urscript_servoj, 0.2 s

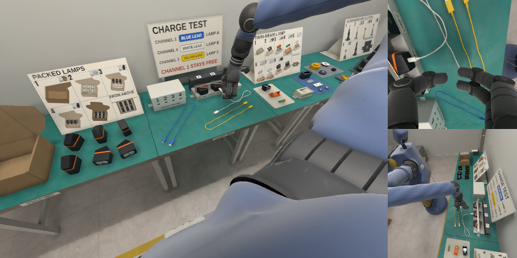R joints -18 116 3 118 -56 15 -26, 586 -567 105, 9 10 -99, -90 44 -3, 18, tips 0 -21 158, 15 20 160, -15 19 160. Torso joints 607. Base. Camera 117 -52 618, 53 -35 -77, -56 -83 0
servoj([-0.3193, 2.0224, 0.0606, 2.0668, -0.9840, 0.2638, -0.4451])
rq_move(225)
set_thumb([0.000, -0.021, 0.158])
set_index([0.015, 0.020, 0.160])
set_middle([-0.015, 0.019, 0.160])
set_torso([0.607])
set_base([0.000, 0.000, 0.0000])

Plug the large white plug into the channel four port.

servoj([-0.3871, 2.0709, 0.0790, 2.0768, -0.9410, 0.3082, -0.7212])
set_thumb([0.000, -0.021, 0.159])
set_index([0.015, 0.019, 0.160])
set_base([0.000, 0.000, 0.0001])
